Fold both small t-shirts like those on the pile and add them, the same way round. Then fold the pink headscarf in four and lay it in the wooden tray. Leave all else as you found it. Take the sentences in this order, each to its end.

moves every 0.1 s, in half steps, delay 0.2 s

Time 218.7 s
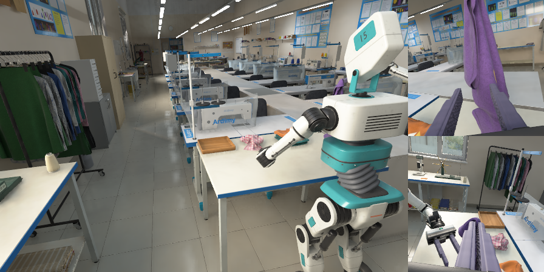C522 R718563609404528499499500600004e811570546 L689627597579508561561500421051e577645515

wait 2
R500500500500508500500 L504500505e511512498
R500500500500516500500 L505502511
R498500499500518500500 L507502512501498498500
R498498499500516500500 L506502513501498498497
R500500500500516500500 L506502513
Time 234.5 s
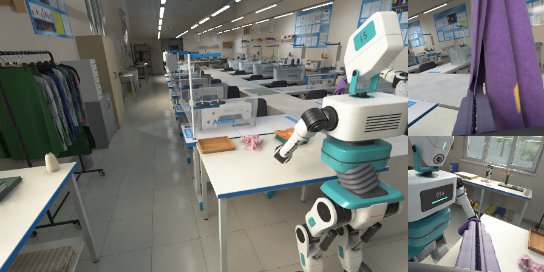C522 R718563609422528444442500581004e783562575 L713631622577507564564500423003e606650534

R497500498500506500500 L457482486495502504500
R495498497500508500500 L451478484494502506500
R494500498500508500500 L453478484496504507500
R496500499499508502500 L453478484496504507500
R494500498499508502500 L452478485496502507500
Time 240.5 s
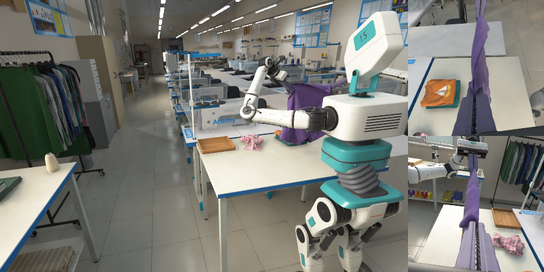C522 R697571602407536487486500599003e804563554 L631571588570566527536500407003e556586533

hold
hold
hold
hold
hold
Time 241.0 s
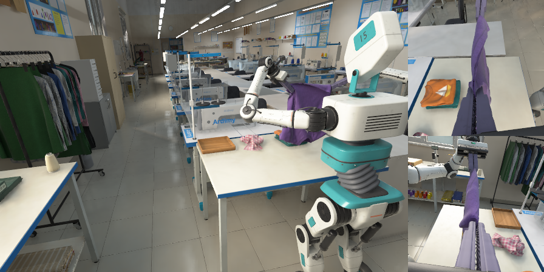C522 R697571602407536487486500599003e804563554 L631571588570566527536500407003e556586533

hold
hold
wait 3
B498500503
B490500514
B477499531
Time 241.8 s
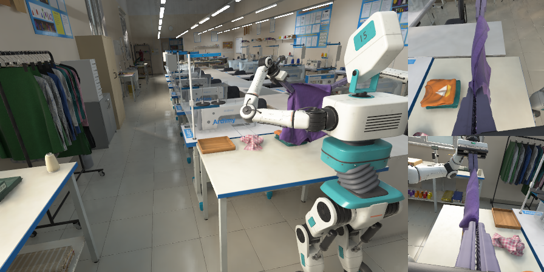C522 R697571602407536487486500599003e804563554 L631571588570566527536500407003e556586533

R498498496501500498500 L497496493 B466499545
B464499549
L498498496500500500500 B470499541
B483499524
hold
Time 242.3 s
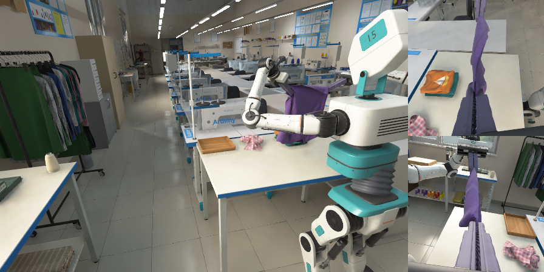C522 R685570590410536476474500597003e798562555 L622570567567565536547500412003e555586504

R503502507 L502504508
L501502506
hold
hold
hold
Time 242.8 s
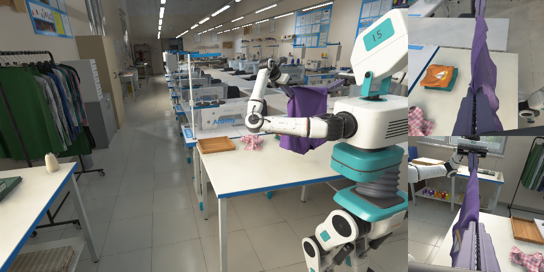C522 R683571587411536472470500595003e797563556 L620571561565566538551500414003e556586495

R500500500
hold
hold
hold
R492504523502506501500 L490502527508502506500
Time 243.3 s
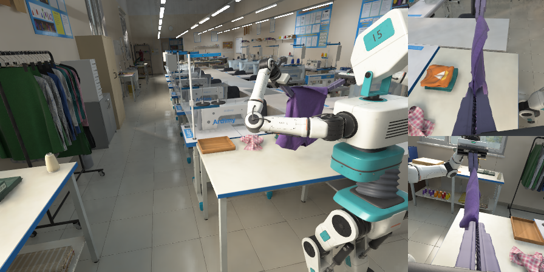C522 R683571587411536472470500595003e797563556 L620571561565566538551500414003e556586495

R486508546504512501500 L481502554514504512500
R484510554504512501500 L478502567516506513500
R484508554504514501500 L476502566517506514500
R484506554504514501500 L477502564520504513500
R485508552506514502500 L477500564520504513500
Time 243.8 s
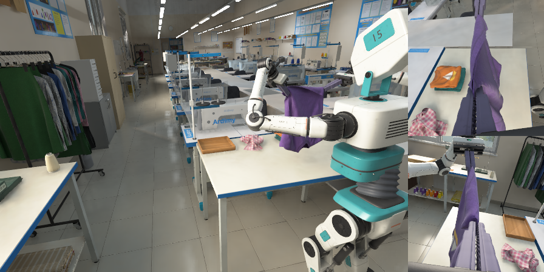C522 R680572594409536479476498597003e795562558 L617571571562567541547510413003e558585500

R484508554506514502500e486492510 L477502564517504514500
R485508555504514501500e485490509 L477500564517504514500
R486508553504514501500e483494511 L477500564520504513500
R485508552504514501500e486498510 L477500564520504513500
R484508554506514502500e485498512 L477500564517504514500
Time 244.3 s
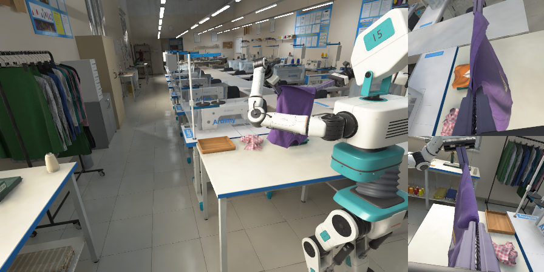C522 R675574609407536492489493599003e790560561 L611572588556567549540530413003e562584507

R484508554506514502500e482496512 L477500564517504514500
R486508553504514501500 L477500564520506513500
R485506552504514501500 L477500564520506513500
R485506552506516502500 L475500563517504514500
R486508553506514502500 L478500562517504514500
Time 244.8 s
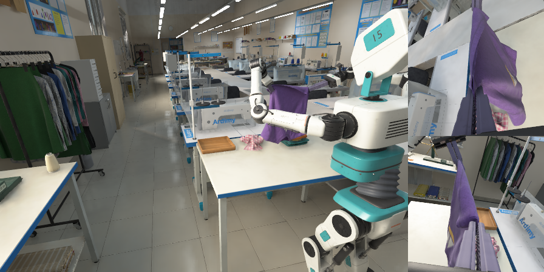C522 R671576624407536505501488599003e785560565 L604572606551564557530549418003e567581514

R486506553505514503500 L478498562520504513500
R485508555503514502500 L477500564520504513500
R486508553504514501500 L477500564518504512500
R487508549504514501500 L480498559516504513500
R492504531504510501500 L489498536511502509500
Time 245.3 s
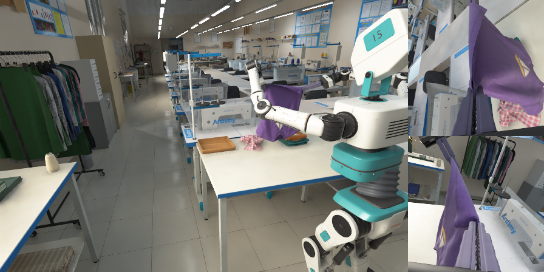C522 R667578637408534518513484598003e779560570 L599572622546561564520564425003e573578521

L495498511
hold
hold
R502500501
hold
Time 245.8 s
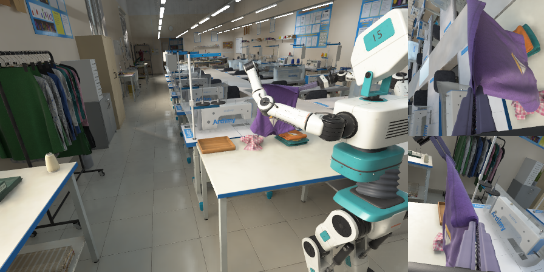C522 R665579645409533526521481596003e775561571 L595572632543558569513572432003e577575524

hold
R500522512498500499500e491502506 L497520512499500497500
R497544522498500496500 L495544523
R497554519 L496552521497500498500
R499550509499500497500 L497548508494500498500
